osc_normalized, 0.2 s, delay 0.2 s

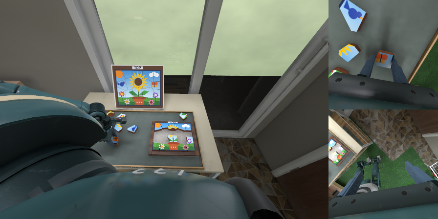R 362 -316 1281, 0 0 -100, 0 -100 0, 110. L 223 433 821, 0 0 -100, -84 -54 0, 43. Base. Head 32 46. Camera 98 43 1369, 59 37 -72, 53 -85 0

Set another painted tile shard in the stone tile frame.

[0.000, 0.000, 0.000, 0.000, 0.000, 0.000, -1.00, 0.137, -0.174, 0.071, 0.000, -0.001, 0.217, 0.40, 0.000, 0.000, 0.000, 0.000, 0.000]
